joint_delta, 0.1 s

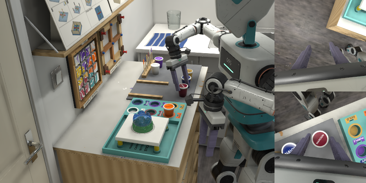R joints 83 90 -83 132 107 -87 -81, 267 -302 70, -16 25 -95, 84 54 0, 69. L joints 132 76 -113 118 103 -97 40, 383 359 176, 10 0 -100, 0 -100 0, 64. Torso joints 392. Base. Camera 758 1278 953, -13 -87 -48, -98 18 -6

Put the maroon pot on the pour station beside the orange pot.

R496501498501495505499500 B500500500
